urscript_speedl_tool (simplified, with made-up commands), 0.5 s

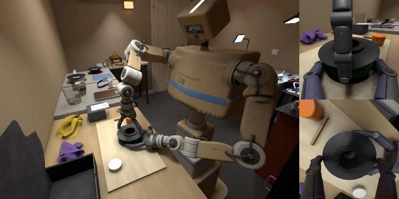R -120 482 600, 0 100 0, 86 0 -51, 126, tips 0 -77 145, 0 78 144. L -100 521 588, -87 24 44, 45 0 89, 114, tips 0 67 147, 0 -64 147. Base. Camera 542, -1 45 90, 100 3 0

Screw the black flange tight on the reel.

right: speedl(in_tool([-0.001, 0.000, 0.008, 0.00, 0.00, -0.06]), a=5)
right: rq_move(16)
right: set_thumb([0.000, 0.071, 0.010])
right: set_index([0.000, -0.113, 0.009])
left: speedl(in_tool([0.000, 0.000, 0.000, 0.00, 0.00, 0.00]), a=5)
left: rq_move(53)
left: set_thumb([0.000, 0.000, 0.000])
left: set_index([0.000, 0.000, 0.000])
set_base([0.000, 0.000, 0.000])
